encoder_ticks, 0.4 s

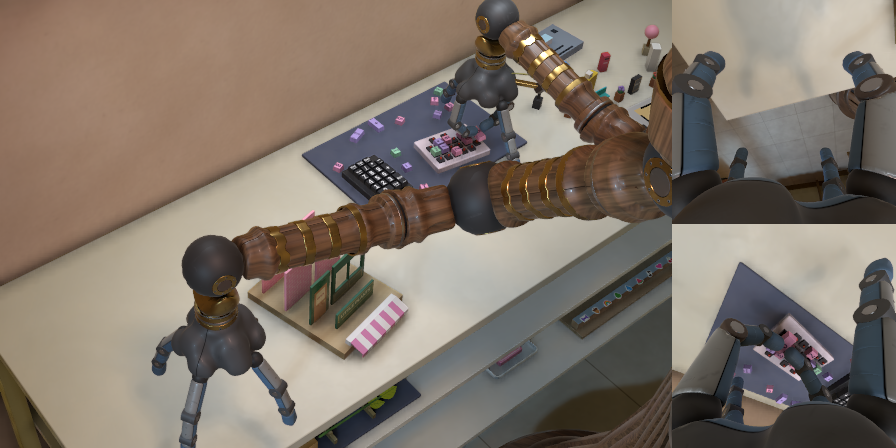R joints 84 5 -54 101 4 -104 -82, 481 -502 58, 0 0 -100, 61 79 0, 8, tips 0 -13 163, 131 0 170, 0 14 163, -122 0 174. L joints -42 45 87 98 -45 -98 39, 630 358 157, 0 0 -100, 0 -100 0, 195, tips 0 110 179, 110 0 179, 0 -110 179, -110 0 179. Torso joints 532. Base. Camera 151 1156 1469, 25 -65 -72, -92 -39 3
3000,2102,1437,3196,2093,869,1121,8,0,-13,163,131,0,170,0,14,163,-122,0,174,1565,2561,3036,3160,1531,937,2493,195,0,110,179,110,0,179,0,-110,179,-110,0,179,532,0,0,2048

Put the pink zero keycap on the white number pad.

2997,2100,1439,3178,2090,888,1120,0,0,-11,161,135,0,167,0,9,160,-125,0,172,1565,2560,3036,3160,1531,937,2493,195,0,110,179,110,0,179,0,-110,179,-110,0,179,532,0,0,2048
